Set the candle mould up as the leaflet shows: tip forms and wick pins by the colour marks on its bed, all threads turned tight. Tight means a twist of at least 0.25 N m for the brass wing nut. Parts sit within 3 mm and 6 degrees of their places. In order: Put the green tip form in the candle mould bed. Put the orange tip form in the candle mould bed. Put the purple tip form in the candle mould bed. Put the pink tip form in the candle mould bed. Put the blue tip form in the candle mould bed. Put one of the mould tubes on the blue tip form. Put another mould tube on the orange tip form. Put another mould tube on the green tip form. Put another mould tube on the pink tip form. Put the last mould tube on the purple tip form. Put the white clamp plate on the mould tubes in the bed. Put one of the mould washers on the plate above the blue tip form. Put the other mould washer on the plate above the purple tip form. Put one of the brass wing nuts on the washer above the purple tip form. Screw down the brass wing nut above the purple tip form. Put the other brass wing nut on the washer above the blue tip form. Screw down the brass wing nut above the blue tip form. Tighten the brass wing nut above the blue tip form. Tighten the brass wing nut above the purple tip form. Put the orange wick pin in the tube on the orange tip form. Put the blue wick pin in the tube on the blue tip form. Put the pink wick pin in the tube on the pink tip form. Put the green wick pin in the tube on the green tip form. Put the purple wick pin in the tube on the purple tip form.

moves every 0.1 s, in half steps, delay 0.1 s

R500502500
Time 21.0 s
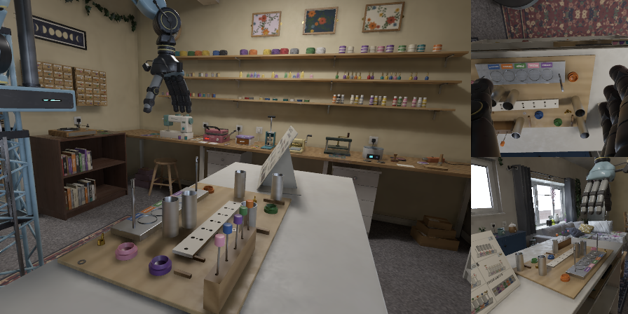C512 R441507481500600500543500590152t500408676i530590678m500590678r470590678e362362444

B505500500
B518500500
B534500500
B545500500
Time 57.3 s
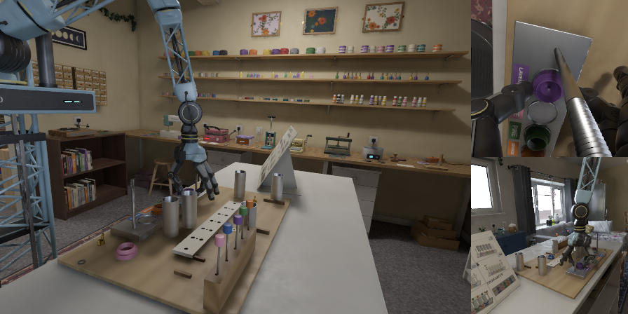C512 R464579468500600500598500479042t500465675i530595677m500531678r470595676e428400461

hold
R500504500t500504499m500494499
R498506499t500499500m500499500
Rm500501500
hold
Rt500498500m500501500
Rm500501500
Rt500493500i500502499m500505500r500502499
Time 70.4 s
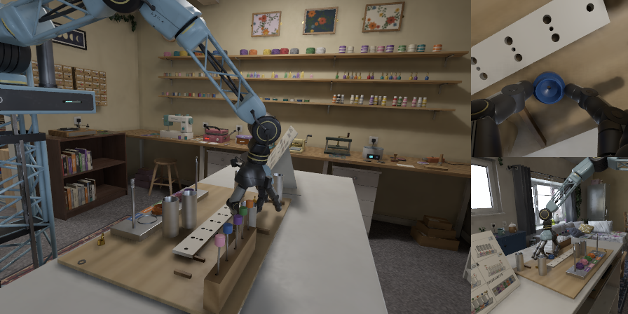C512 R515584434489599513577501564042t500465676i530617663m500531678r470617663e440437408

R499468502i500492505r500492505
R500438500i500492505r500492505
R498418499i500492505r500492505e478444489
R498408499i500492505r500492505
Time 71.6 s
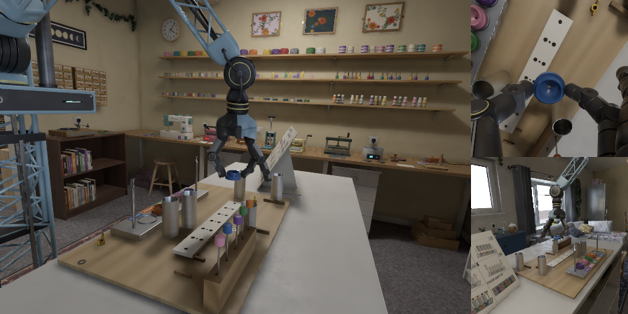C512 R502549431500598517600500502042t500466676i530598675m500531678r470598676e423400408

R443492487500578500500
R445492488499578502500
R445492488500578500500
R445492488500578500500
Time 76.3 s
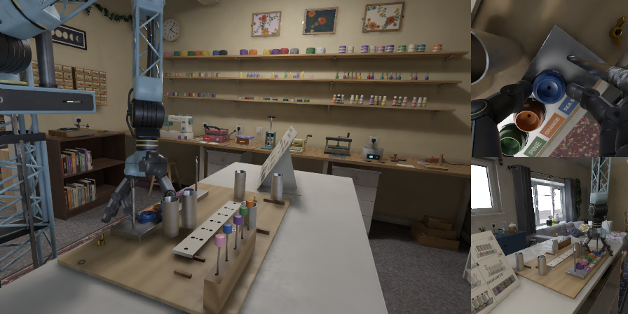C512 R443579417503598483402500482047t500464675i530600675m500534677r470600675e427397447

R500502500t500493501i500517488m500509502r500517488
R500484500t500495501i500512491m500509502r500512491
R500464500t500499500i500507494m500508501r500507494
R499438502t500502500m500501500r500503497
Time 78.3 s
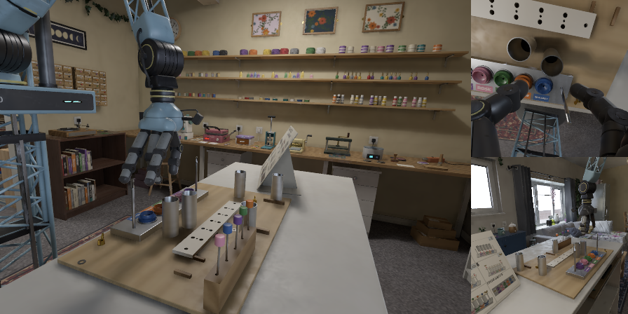C512 R459547409502600499484500401058t500458676i530625656m500540679r470625656e409377438

R509552497499480502500
R502532501500494500500
hold
hold
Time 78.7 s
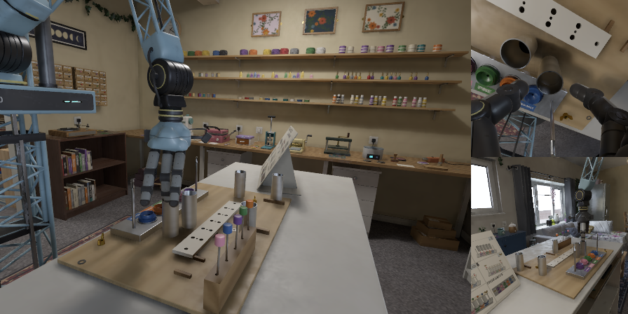C512 R462558408499600500506500400058t500458676i530625656m500540679r470625656e417385433

hold
R498520499
R496538499t500502500m500497500
R496546499t500506500m500494500
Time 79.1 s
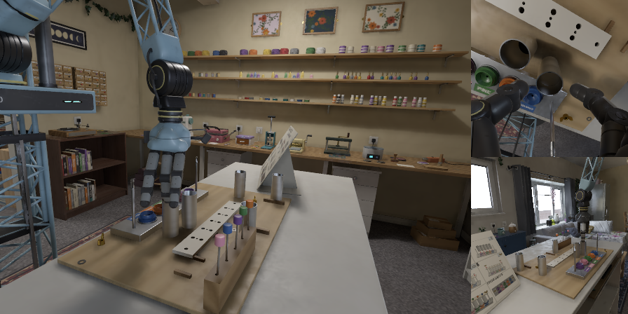C512 R462559408500600500506500400058t500458676i530625656m500540679r470625656e417386432

R499540502t500509500m500491500
R499526502t500511500m500489500
Rt500507500m500494500
Rt500502499m500498499
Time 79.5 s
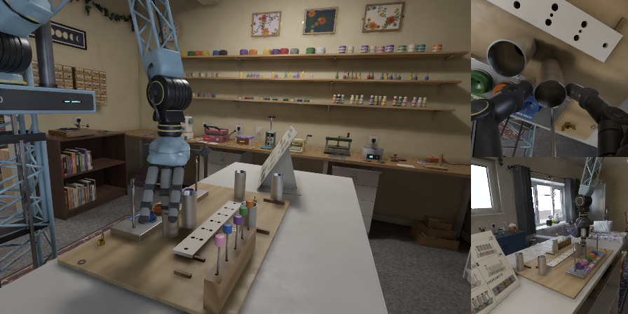C512 R462567408500600500506500400042t500466676i530625656m500531679r470625656e422391430

Rt500505498i500497502m500490496r500498502
Rt500510497i500493506m500481494r500493506
Rt500515496i500493506m500476492r500493506
R500498500i500492506r500492506
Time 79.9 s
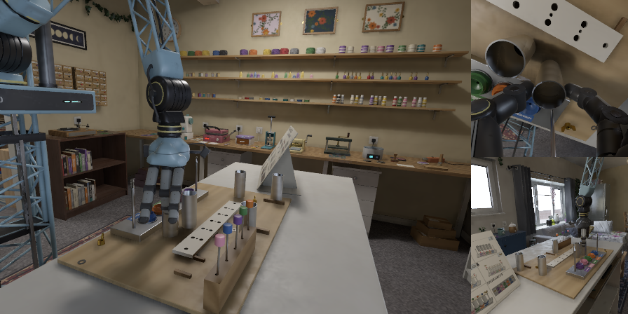C512 R462567408500600500506500400038t500467676i530622659m500529678r470623659e422391430

R500480500i500492506r500492506
R496460501500494500500i500492506r500492506
R484444506500476500500i500492505r500492505
R471438512500454500500i500492505r500492505
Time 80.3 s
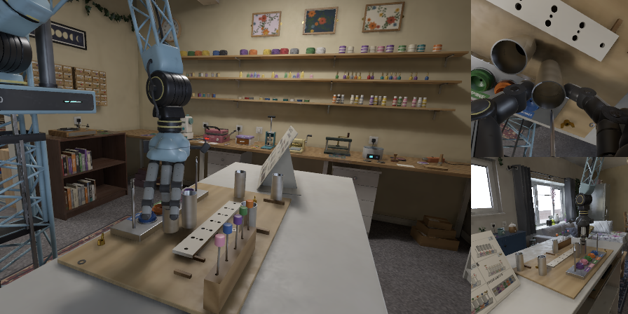C512 R462562408500600500507500400037t500468676i530613666m500528678r470613666e419388431

R464450516500438500500i500492505r500492505
R459470517499428502500i500492505r500492505
R457488519499426502500i500492504r500492505
R457496519499426502500
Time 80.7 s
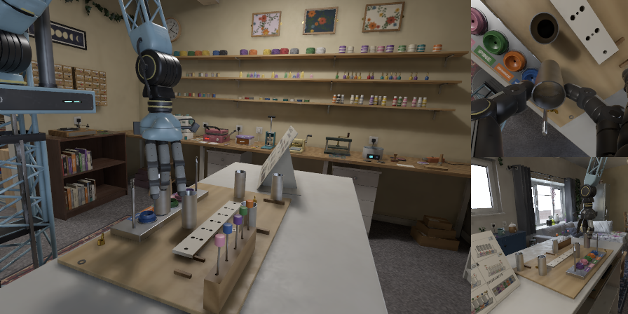C512 R455552411501600500548500412037t500468676i530603673m500528678r470603672e409378429

R457498519500426500500i500496502r500497501
R459502519499430502500i500497501r500499500
R469512514499448502500
R481522509501468502500t500515495i500498501r500498501
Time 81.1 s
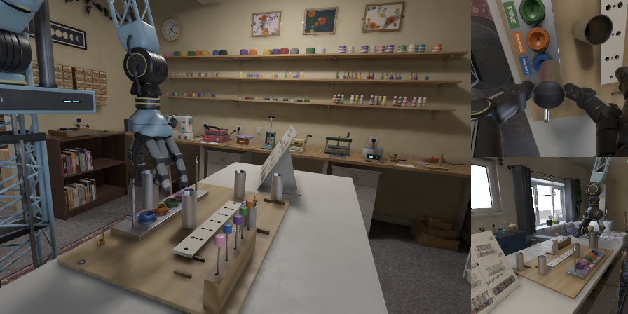C512 R446551415501600500587499450037t500468676i530596676m500528678r470597675e404374425

R491520503502484501500
hold
hold
hold
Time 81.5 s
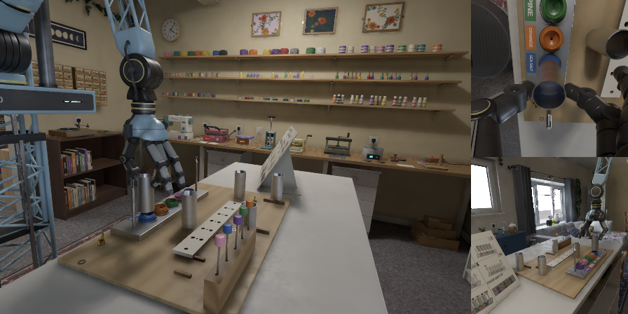C512 R443554416500600500594500465037t500468675i530595676m500529678r470596676e405375423

R504512501
R503522503
R503528503
R502524501
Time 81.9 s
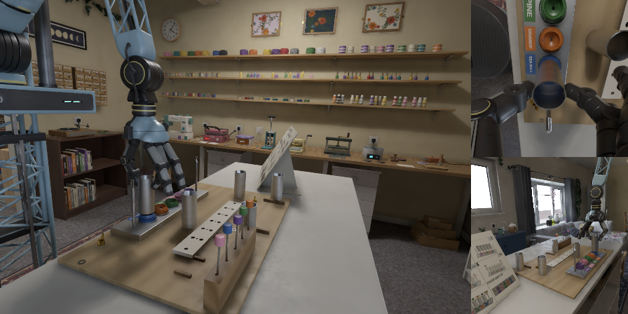C512 R443556417500600500593500464037t500468675i530595676m500529678r470596676e407377423

R500514500
hold
hold
R500504500t500507498m500488497
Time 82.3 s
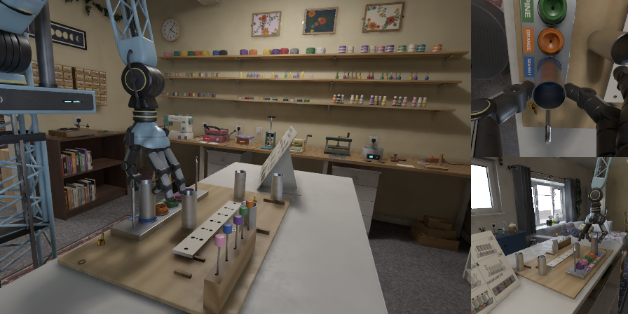C512 R444559417500600500593500464037t500468675i530595676m500529678r470596676e409379422

R500506500t500501500m500499500
Rt500499500m500501500
hold
Rt500499500m500500499
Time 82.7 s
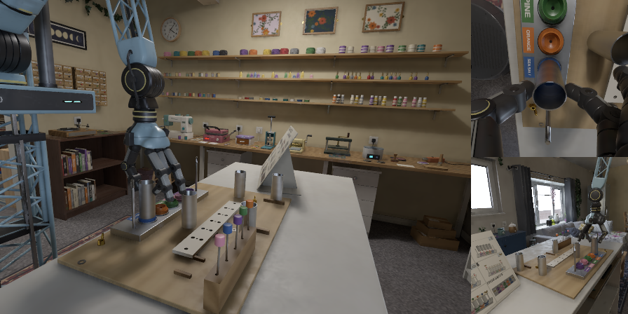C512 R444559417500600500593500464040t500467676i530595676m500531678r470596676e409379423

Rt500499500
Rt500495500i500502499m500505500r500502499
Rt500491500i500516492m500508500r500515492
Rt500493500i500520489r500517490
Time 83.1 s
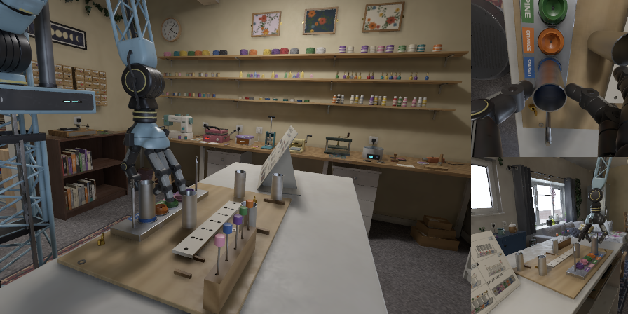C512 R444559417500600500593500464046t500464676i530596676m500533678r470597676e410380423

Rt500497500i500517489m500503500r500516490
R498498499t500499500i500511492m500501500r500513490
R498482499i500511491r500512491
R500462500i500509493r500509493
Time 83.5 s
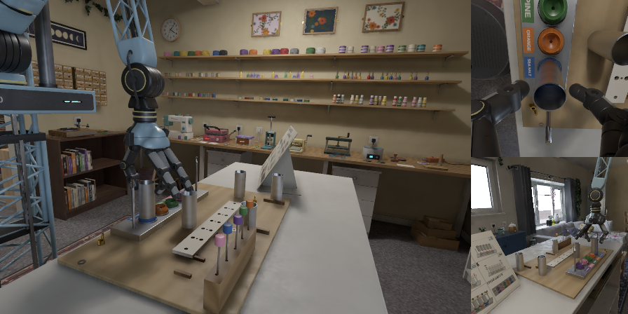C512 R443559417500600500593500464055t500459676i530617663m500538678r470617663e409379423

R502440501
R510430501
R536446506i500501499r500501499
R564474510
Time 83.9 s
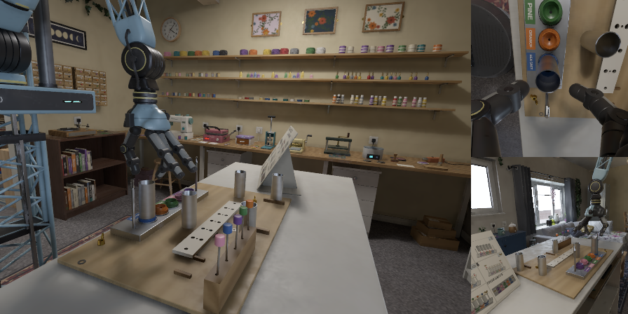C512 R445546417501600500593499464056t500459676i530624657m500538678r470623658e400371424

R583512514
R588538513
R586550513
R578550511
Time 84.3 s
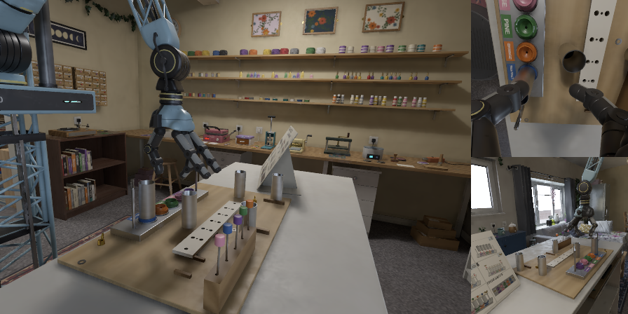C512 R462549420499600500593501464056t500459676i530625657m500538678r470623658e406376427

R553546510
R527540506
R508524500
hold
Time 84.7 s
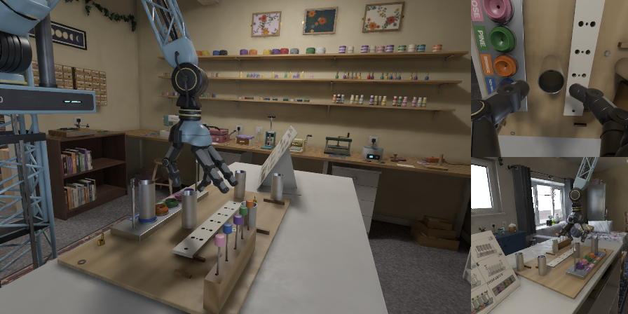C512 R472557421499600500593501464056t500459676i530625657m500538678r470623658e417386427

hold
hold
R500520500
R500538500t500501500m500499500
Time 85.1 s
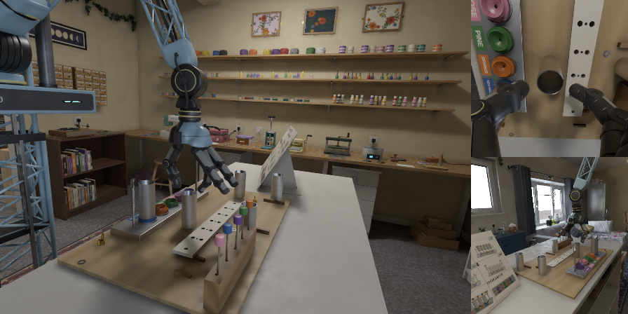C512 R472558421500600500593500464056t500459676i530625657m500538678r470623658e417387427

R500546500t500505500m500495500
R500540500t500508500m500492500
R498526499t500511500m500490500
Rt500501500m500499500
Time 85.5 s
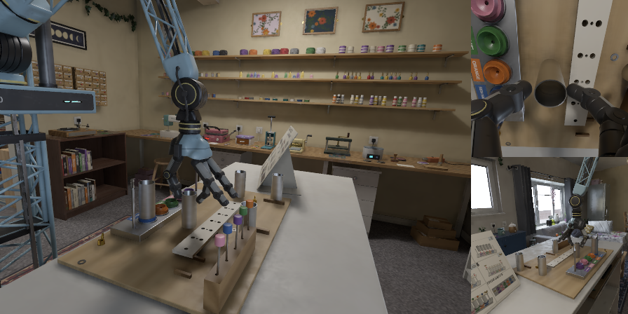C512 R472566421500600500593500464045t500464676i530625657m500533678r470623658e422392427

Rt500503499i500498502m500494499r500500499
Rt500508498i500494505m500486496r500497503
Rt500514496i500493506m500478493r500493505
R500502500i500492506r500492506
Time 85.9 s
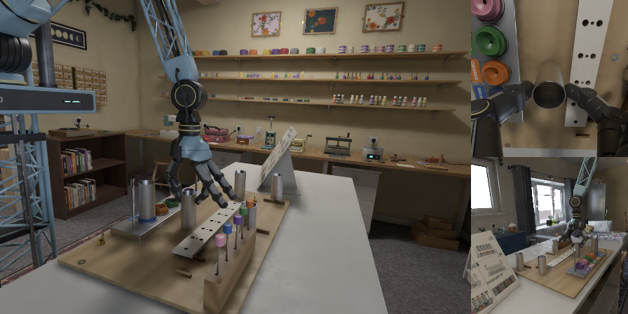C512 R472567421500600500593500464038t500467675i530621660m500529677r470620661e423393427

R500498500t500515496i500492506m500479494r500492506
R500484500i500492506r500492505
R496466501i500492505r500492505
R486448504i500492505m500479493r500492505
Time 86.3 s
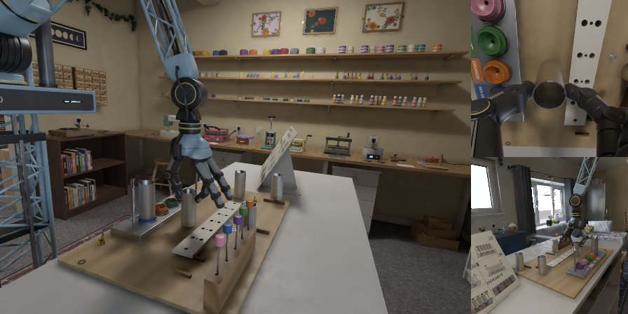C512 R472564421500600500593500464037t500468675i530612667m500529678r470609669e422392427

R472438510i500492505r500492505
R448446520i500492505r500492504
R425462528
R414480531
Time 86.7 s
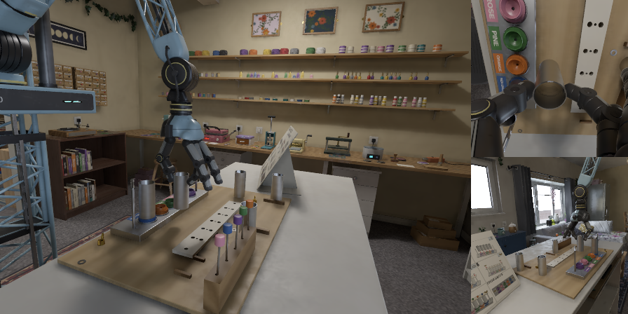C512 R464553424501600500593499464037t500469675i530602673m500529678r470600674e413382429

R418492530i500498501r500496502
R442510520
R467524511
R488520505
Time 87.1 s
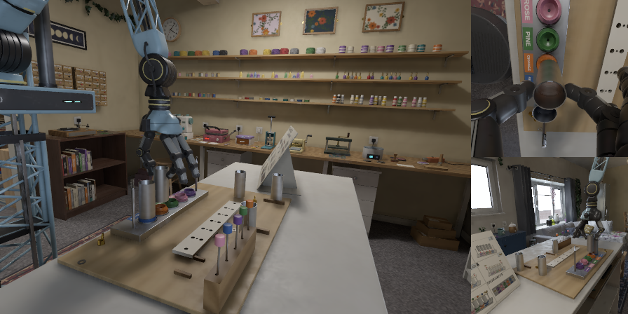C512 R449552429501600500593499464037t500469675i530599675m500529678r470595676e406375433

hold
hold
R498502499
R501504498
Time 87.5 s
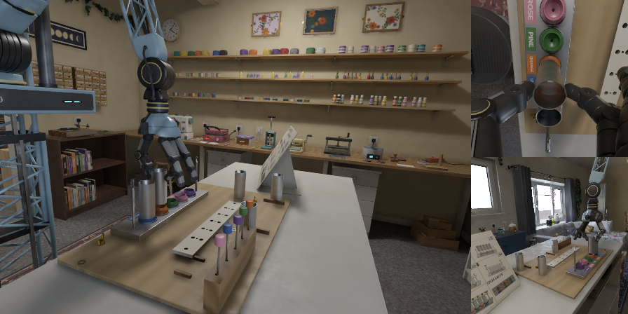C512 R448553430500600500593500464037t500469675i530599675m500529678r470595677e407376433

R501514498
R503522497
R503526497
R502522499
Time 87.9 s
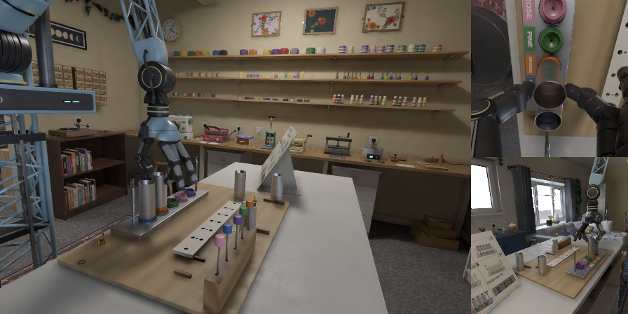C512 R449556429500600500593500464037t500469675i530599675m500529678r470595677e409378432

R498514499
hold
R500502500
hold
hold
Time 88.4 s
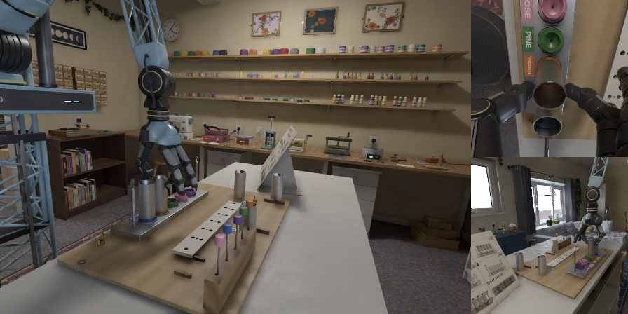C512 R448559429500600500593500464037t500469675i530599675m500529678r470595677e412380432

hold
R500504500t500507498m500489497
R500506500t500499500m500499500
Rm500501500
hold
Rt500499500m500501500
hold
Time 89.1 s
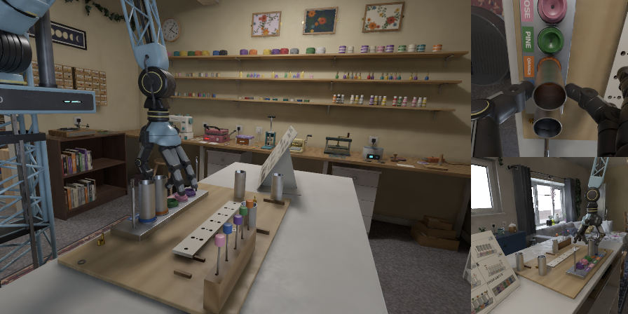C512 R448559429500600500593500464042t500466675i530599675m500532678r470595677e412380432

Rt500495500i500502499m500505500r500502499
Rt500492500i500513492m500507500r500516491
Rt500494500i500515490m500505500r500519489
Ri500515490r500519488
R500496500i500514489m500502500r500515489
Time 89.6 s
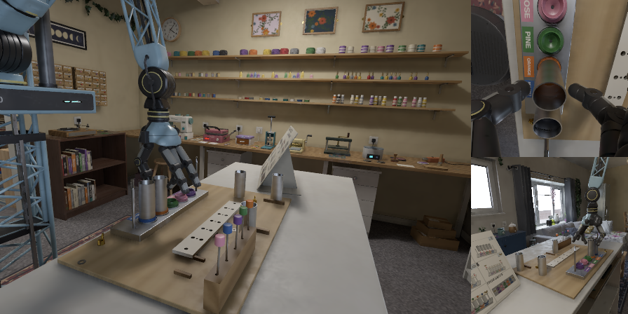C512 R449559429500600500593500464054t500460675i530611667m500537678r470610668e412380432

R500478500i500511492r500511491
R504456499i500507494r500507494
R512436495r500504497
R531432488
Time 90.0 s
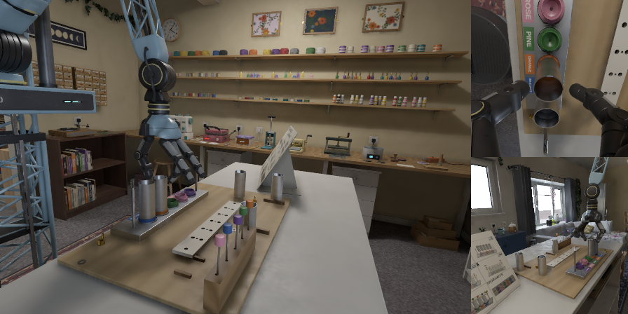C512 R449552429500600500593500464056t500460675i530623658m500539678r470623658e408377433

R556446479i500501499e475482486
R579470471e504506480
R593496467e529528479
R598514466e546542480
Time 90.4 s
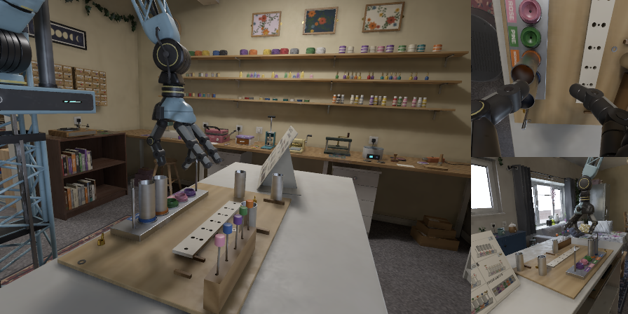C512 R463542424500600500593500464056t500460675i530624657m500539678r470625657e403373430

R596524466e550550477
R596526464e550552479
R596526466e549556481
R598524466499498498500e547556481
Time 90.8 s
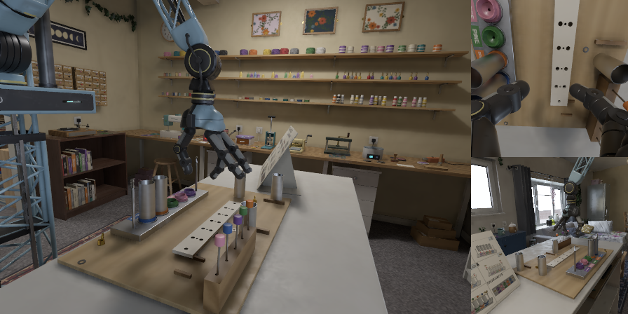C512 R483547417499600500593501464056t500460675i530624657m500539678r470624657e414383426

R596524466
R596526464
R594526465
R581528472
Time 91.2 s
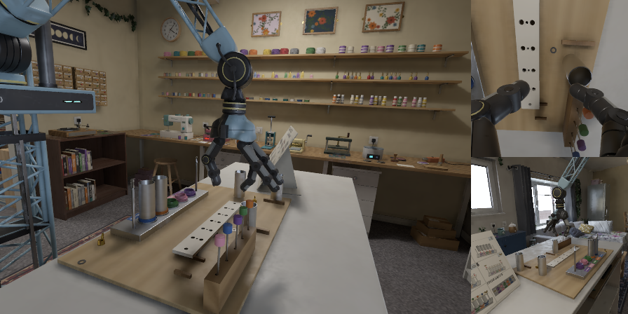C512 R504552410499600500594501465056t500460675i530624657m500539678r470624657e424397422

R553532482
R528530491
R509518497
hold
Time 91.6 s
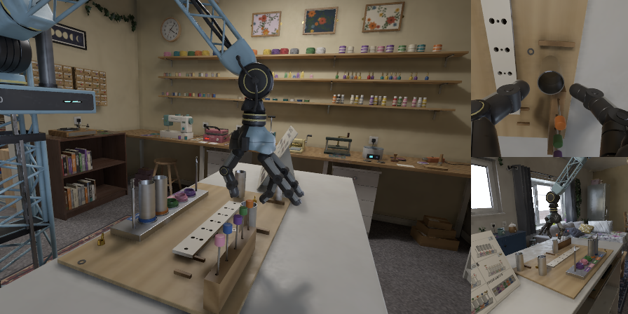C512 R514558406499600500594501465056t500460675i530624657m500539678r470624657e431408419

hold
hold
hold
R499520498
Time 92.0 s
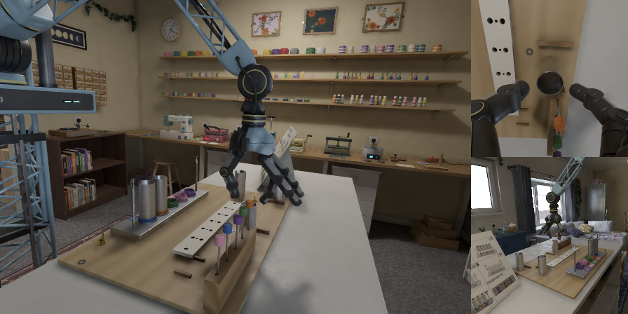C512 R514558406500600500594500465056t500460675i530624657m500539678r470624657e431408419

R499538498t500501500m500498500
R499548498t500504500m500495500
R501542498t500508500m500492500
R500526500t500511500m500490500
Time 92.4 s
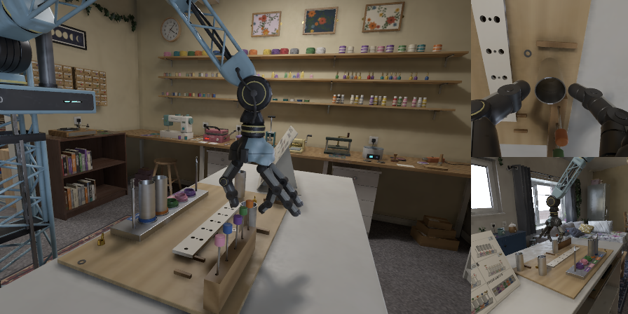C512 R514565406500600500594500465051t500462675i530624657m500536678r470624657e433412419

Rt500507501m500494500
Rt500502500i500499501m500494499r500499500
Rt500506498i500494505m500486496r500496503
Rt500512496i500493506m500478493r500493506
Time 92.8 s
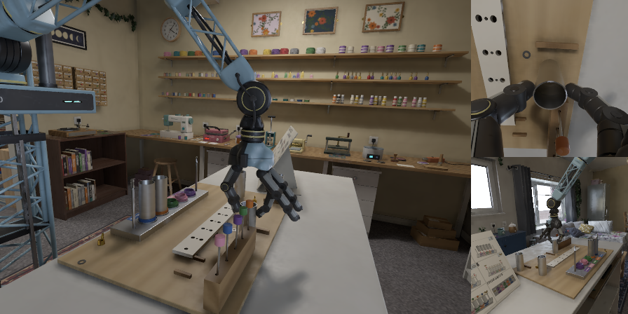C512 R514567406500600500594500465040t500467676i530624657m500531678r470623658e435415419

Rt500513496i500492506r500492506
R500498500t500515496i500492506m500478493r500492506
R498480501i500492506r500492506
R490462505i500492505r500492505
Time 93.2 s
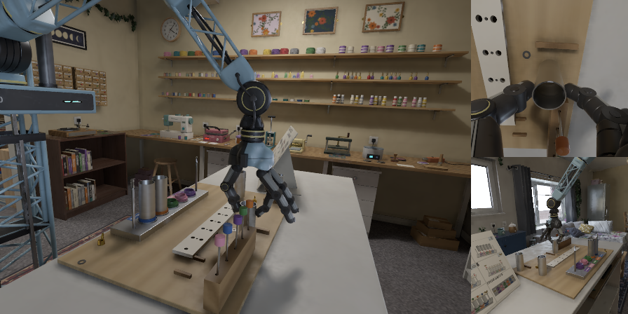C512 R514567406500600500594500465037t500468675i530614665m500529678r470614665e434414419

R463450520i500492505r500492505
R437446538i500492505r500492505
R421444548i500492505r500492505
R416446550i500492504r500492505
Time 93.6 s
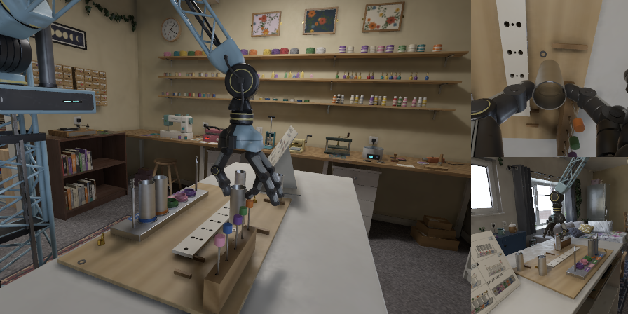C512 R505556411501600500594499465037t500468675i530605671m500529678r470605672e429403421

R416450550i500493504r500494503
R418450551i500494503
R416450550
R416450550r500498501
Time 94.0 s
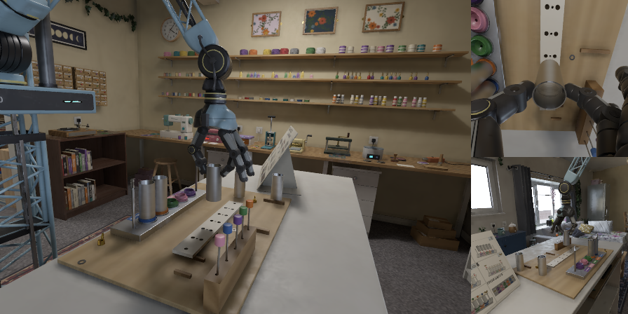C512 R487544422501600499594498465037t500468675i530596676m500529678r470597675e417386428

R418450551
R418450551
R416450550
R419454549
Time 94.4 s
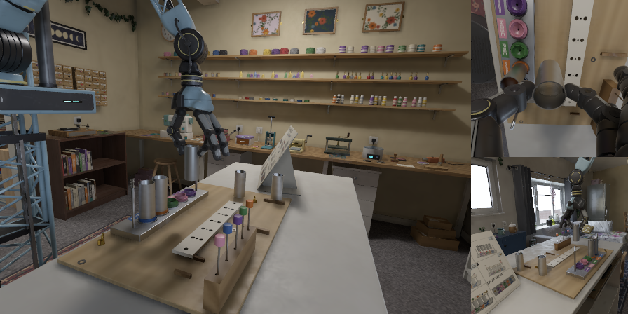C512 R470533433501600499594499465037t500468675i530595676m500529678r470596676e403372435

R423476548
R431508542
R457548527
R485576510
